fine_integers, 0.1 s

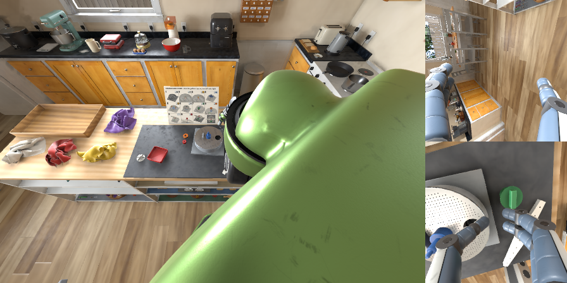R 375 -634 136, -10 -5 -99, -89 -44 11, 20, tips 0 -19 146, 12 18 147, -12 18 146. L 407 407 267, 71 41 -57, -49 -28 -82, 126, tips 0 75 145, 12 -74 147, -12 -74 147. Base. Head -54 56. Camera 74 -60 922, 33 -45 -83, -81 -59 0
37466,-63444,13620,25849,-16027,-877,1957,0,-1885,14566,1151,1808,14672,-1152,1756,14641,40732,40705,26665,-19376,11190,-5838,12610,0,7519,14543,1152,-7407,14654,-1152,-7407,14654,0,0,0,-9383,9738

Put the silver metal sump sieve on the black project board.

42494,-58573,15700,25923,-15288,-1178,1985,0,-1906,14574,1152,1773,14667,-1152,1736,14637,40775,40724,26635,-19382,11195,-5846,12610,0,7519,14542,1151,-7410,14652,-1152,-7410,14652,-1,2,-3,-9373,9737
